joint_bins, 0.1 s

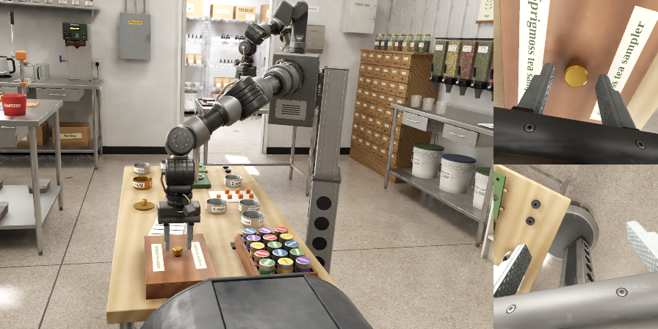R joints 165 55 -147 144 -68 30 -167, 319 -380 383, 0 0 -100, -48 -88 0, 110. L joints 75 81 -115 51 -55 22 1, 283 804 76, 0 0 -100, 92 39 0, 48. Torso joints 817. Base. Camera -62 1897 625, 15 -95 -26, -98 -17 6

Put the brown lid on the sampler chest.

128 128 128 128 128 128 128 255 125 127 128 126 130 130 129 112 128 128 128 128
